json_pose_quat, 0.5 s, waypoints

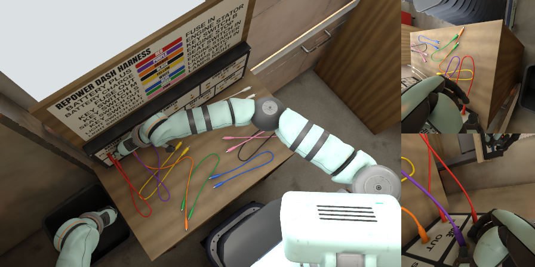R 604 185 125, 53 0 -85, 0 100 -1, 11, tips 14 23 90, 15 56 91, 6 37 62. L 465 358 166, 57 30 -76, 22 84 50, 10, tips 15 -23 90, 15 -56 91, 5 -36 62. Base. Camera 242 160 1075, 25 -18 -95, -60 -80 0
{"right": {"position": [0.604, 0.185, 0.125], "rotation": [0.275, -0.003, 0.961, -0.002], "gripper": 0.011, "thumb": [0.014, 0.023, 0.090], "index": [0.015, 0.056, 0.091], "middle": [0.006, 0.037, 0.062]}, "left": {"position": [0.465, 0.358, 0.166], "rotation": [0.267, 0.183, 0.921, 0.217], "gripper": 0.010, "thumb": [0.015, -0.023, 0.090], "index": [0.015, -0.056, 0.091], "middle": [0.005, -0.036, 0.062]}, "base": [0.000, 0.000, 0.000]}

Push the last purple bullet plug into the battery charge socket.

{"right": {"position": [0.594, 0.183, 0.120], "rotation": [0.277, 0.002, 0.961, -0.001], "thumb": [0.014, 0.023, 0.091], "index": [0.015, 0.055, 0.091]}, "left": {"index": [0.015, -0.056, 0.092]}}
